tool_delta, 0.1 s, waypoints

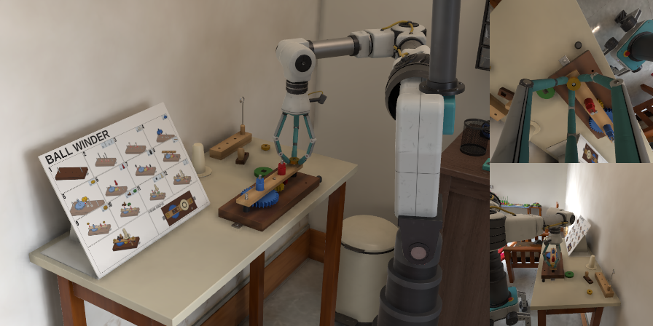R 146 791 1708, 0 100 0, -14 0 -99, 23, tips 0 -14 198, 19 11 199, -15 10 199. Base. Camera 869, 0 43 90, 100 -1 0

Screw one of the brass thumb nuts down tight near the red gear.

R502500500500500574485t500502500i491498498m508498498 B500500500
